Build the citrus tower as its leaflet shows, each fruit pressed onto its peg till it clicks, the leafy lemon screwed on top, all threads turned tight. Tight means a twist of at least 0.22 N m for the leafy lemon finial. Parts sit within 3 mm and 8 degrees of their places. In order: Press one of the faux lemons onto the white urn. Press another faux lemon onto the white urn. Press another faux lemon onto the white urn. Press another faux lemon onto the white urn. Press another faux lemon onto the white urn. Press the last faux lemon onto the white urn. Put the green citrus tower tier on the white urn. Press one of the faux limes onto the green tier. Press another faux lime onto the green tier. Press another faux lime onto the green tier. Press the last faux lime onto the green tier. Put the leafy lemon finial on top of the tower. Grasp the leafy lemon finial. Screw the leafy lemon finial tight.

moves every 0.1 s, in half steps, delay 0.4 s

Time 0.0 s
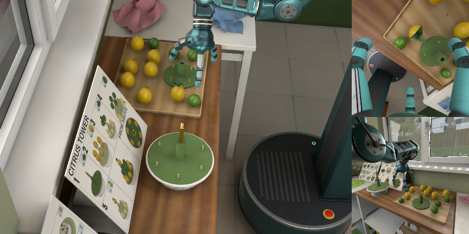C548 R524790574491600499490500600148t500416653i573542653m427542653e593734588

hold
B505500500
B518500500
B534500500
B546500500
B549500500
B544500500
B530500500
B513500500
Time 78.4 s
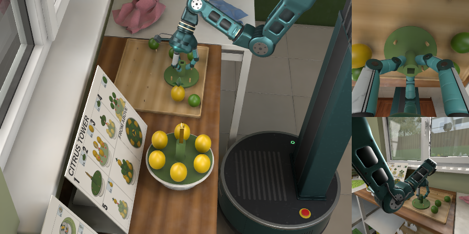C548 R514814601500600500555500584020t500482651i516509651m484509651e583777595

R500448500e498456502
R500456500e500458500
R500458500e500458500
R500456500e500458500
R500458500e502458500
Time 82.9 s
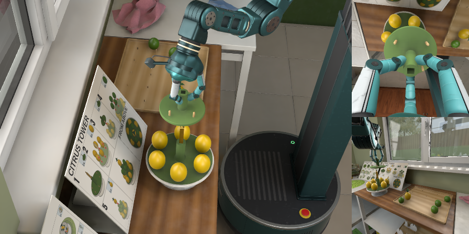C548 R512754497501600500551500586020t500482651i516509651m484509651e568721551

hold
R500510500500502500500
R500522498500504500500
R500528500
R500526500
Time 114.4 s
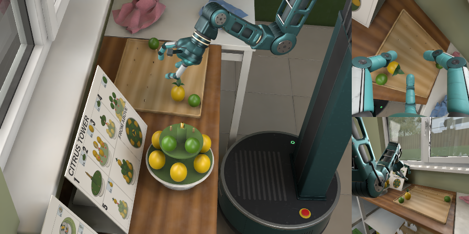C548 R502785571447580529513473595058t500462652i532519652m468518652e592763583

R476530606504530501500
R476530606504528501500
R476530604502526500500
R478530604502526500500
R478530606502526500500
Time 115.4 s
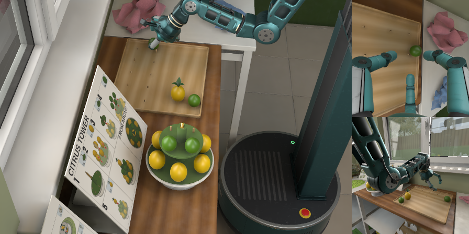C548 R490801627470578554557469576058t500462652i532519652m468518652e580759594

hold
R500500500
hold
hold
R498514500
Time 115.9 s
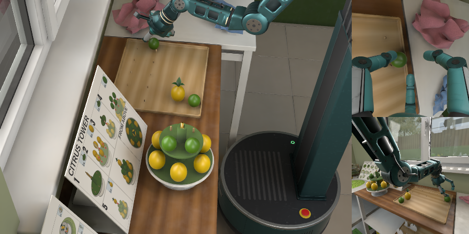C548 R488808643477578559566468568058t500462652i532519652m468518652e574757599

R498530500
R498542498
R500546498
R500546498
R500542500
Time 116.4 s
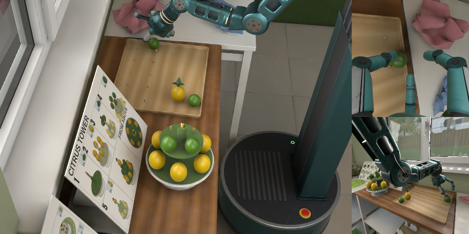C548 R487811643477578559566468568058t500462652i532519652m468518652e574756599

R500526500
R502512500
hold
Rt500501500i499499500
Rt500507500i494496500m505497500
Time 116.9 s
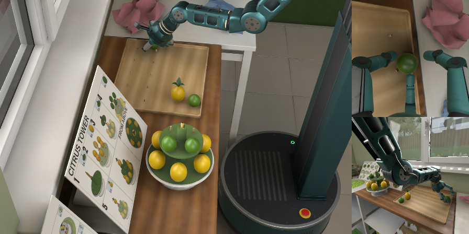C548 R487822643477578559566468568058t500462652i532519652m468518652e572756599

Rt500512500i490494500m509495500
Rt500512500i490494500m510494500
Rt500510500i491495500m510494500
Rt500502498i497498498m504498498
Rt500507496i490495495m510494495
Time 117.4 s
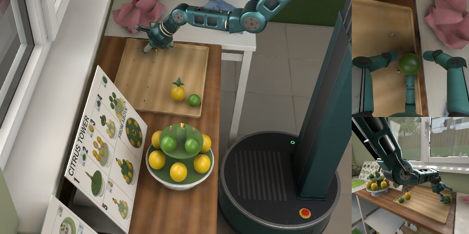C548 R488822643477578559566468568051t500466652i529517652m470517652e573756599

Rt500512494i485491492m516491492
R500498500i486492493
R498482498
R499462496i487493494
R504444474500496500500
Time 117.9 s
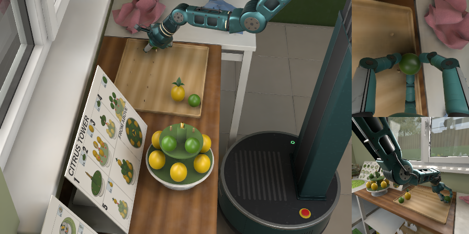C548 R488822643477578559566468568039t500472652i523513652m475515652e573756599

R508436447500490500500m515491493
R514442421500484500500
R520454408500480498500
R524464398500478498500
R522466396500476500500
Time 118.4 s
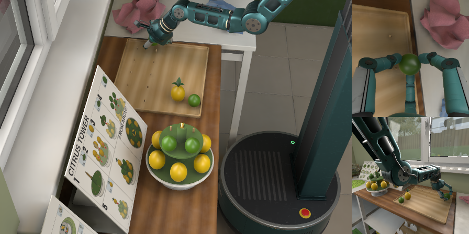C548 R488814639476578558565469569038t500473652i522513651m475514652e577758596

R524468396498476500500
R524468396498476500500
R524468396498476500500
R524470396498476500500
R524470396498474500500i488493495m514490493
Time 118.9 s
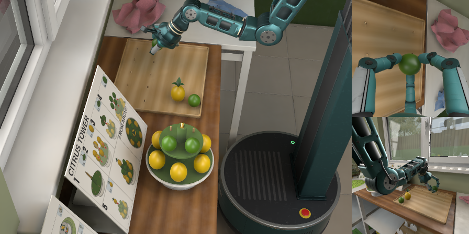C548 R493802615465578552550468580038t500473652i523513651m475514652e587762588

R524470396498474500500m514490493
R524470396498474500500m514490493
R524472396498474498500m514490494
R526472397498474498500m514490494
R526472397498474500500m514490494
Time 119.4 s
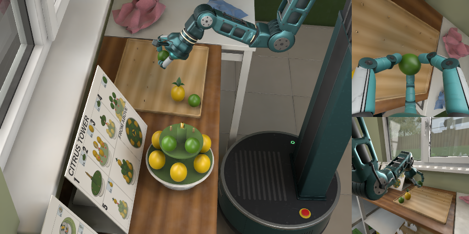C548 R499794587454578542531470590038t500473652i523513651m475514652e594764584

R525472399498474500500m514490493
R527472399498474500500m514489493
R528472397498474500500m514489493
R528472397498474500500m514489493
R528472397498474500500m514489493
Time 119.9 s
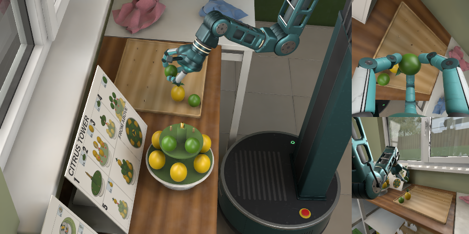C548 R506786557446579529507470595038t500473652i523513651m475514652e594764579

R528472397500474502500m514489493
R530474397500474502500m514489493
R530474397500474500500m514489493
R529480399502474500500m514489493
R527486401502474500500m514489493
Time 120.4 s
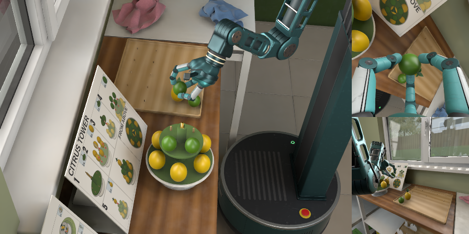C548 R513779533441579516487471595038t500473652i523513651m475514652e591762572

R522504420502480500500m514489493
R514520446500486500500m514489493
R508522475m514489493
Rm514488493
Rm514488493
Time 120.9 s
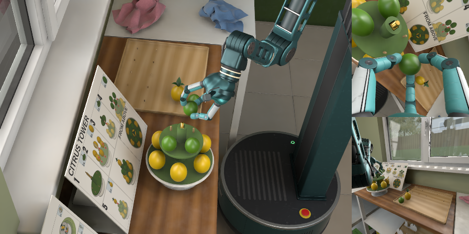C548 R520774506438578504467469589038t500473652i523513651m475514652e588759561

Rm514488493
R500500500t500513495i486492494m516487492
R500510500t500523488i474485485m528480482
R500520500500500498500t500532482i464479475m537475472
R500528502i464479474m537475471
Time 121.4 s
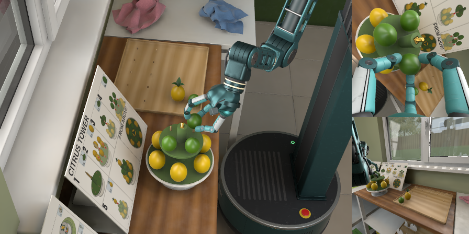C548 R522778501437578501463469588038t500473652i523513651m475514652e589759560

R500528502m537475472
R500526500i465480475m537475471
R500526500m537475471
R500526500500500502500m537475471
R502526500m537475472
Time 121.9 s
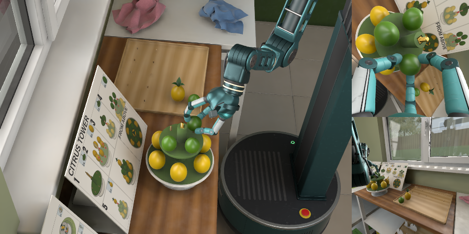C548 R522782501438579501463469587036t500474651i522512651m476514651e590759562

R502528502503498496500m537475472
R498524502501498490500m536475472
R498514500503500490500i463479473m538478474
R500504500
R500496500502500500500
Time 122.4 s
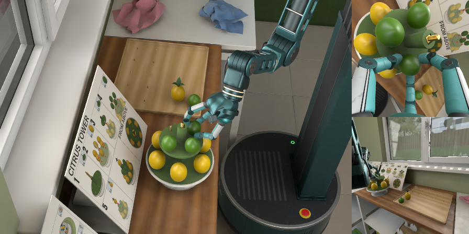C548 R522786501436577501463469588036t500474651i522513651m476514651e591760563

R502490500
R502490500
hold
hold
hold
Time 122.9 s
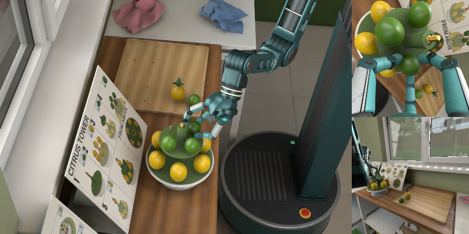C548 R522785501439579501462470587036t500474651i522512651m476514651e590760562

R500500500t500520491i476486486m525485486
R500504500t500503499i495497499m505497499
Rt500499500i501500500m499500500
Rt500499500i501501500
Rt500499499i501501499m499501499
Rt500498500i501501500m499501500
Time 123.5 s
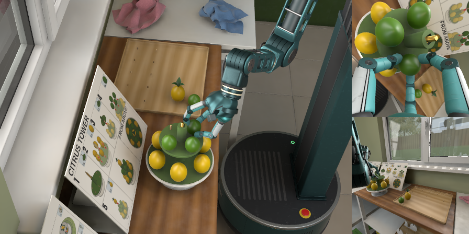C548 R522785501439579501462470587037t500473651i522513651m475514651e590760562

Rt500493500i507504500m495503500
Rt500492501i508504501m494503501
Rt500495501
R500498500t500498501m498501501
R502478502502498500500
R501454504502494500500
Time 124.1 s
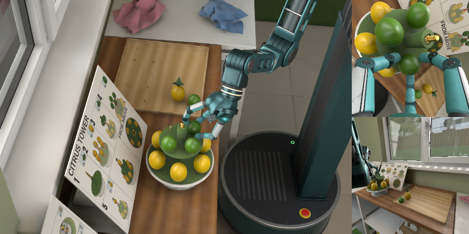C548 R522785501439579501462470587052t500465652i529517652m470518652e590760562

R504448511506484501500
R507456521510474501500
R508472528512466504500
R508484529511464506500
R508496528511464506500
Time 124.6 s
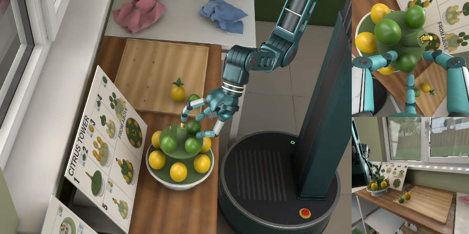C548 R522779502439579500459469586057t500463653i531518652m468519653e588759561

R506500527511464508500
R502506527513464510500
R502510527513466510500
R500514528512466512500
R497518530512466512500
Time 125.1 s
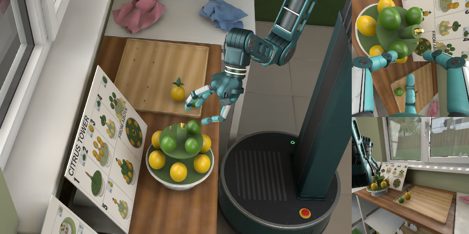C548 R524774508437577488437459566057t500463653i532518652m468519653e588760565

R497522532512468512500
R497524532512468514500
R495524532514468516500
R495524532514466514500
R495526532514466514500
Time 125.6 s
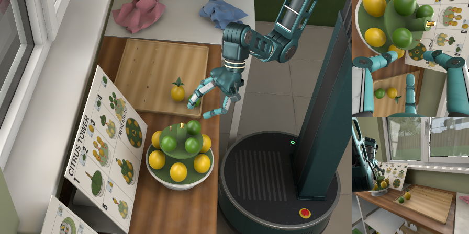C548 R524777515435572475426446539057t500463653i532518652m468519653e592762571

R495526532514468514500
R495524532514468514500
R495522534516468513500
R497522534516466513500
R499522532517466511500
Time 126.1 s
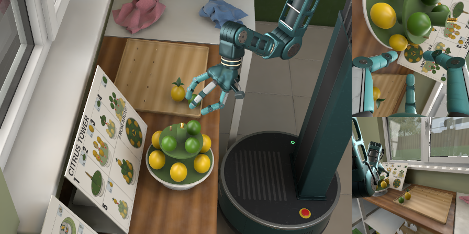C548 R523783523435567464426433509057t500463653i532518652m468519653e597764578

R499522534517468511500
R499520534517468509500
R499520534517466509500
R499518534517466509500
R501518535517468509500
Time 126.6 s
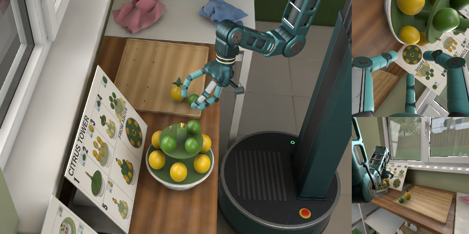C548 R522789531440565454436426478057t500463653i532518652m468519653e600765581

R503516535519468507500
R503516535519468505500
R501514536519466505500
R501514536519466505500
R503512537519468505500
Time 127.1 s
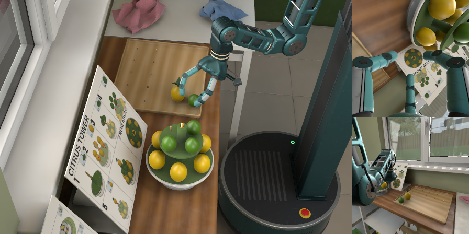C548 R522794540450568447453427451057t500463653i532518652m468519653e601765583

R503512537519468505500
R503512535517466505500
R503512535517466505500
R503512535517466505500
R503514535518466503500
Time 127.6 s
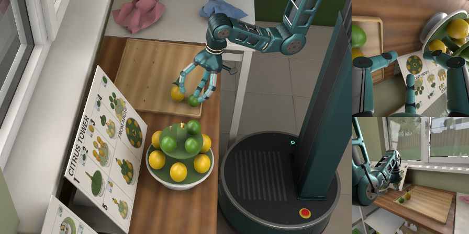C548 R523798551464576446477437426057t500463653i532518652m468519653e600765583

R503514533517466505500
R503516533517466505500
R505520533516466504500
R504526529514470504500
R502530525512476504500
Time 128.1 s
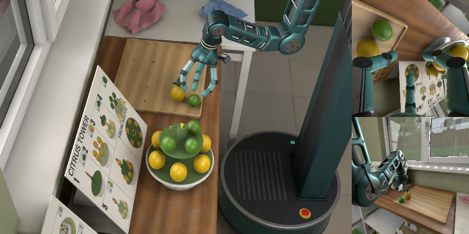C548 R524801559477583449502448415057t500463653i532518652m468519653e600765584

R502522514508488501500
R499510506504496501500
R500502500
hold
hold
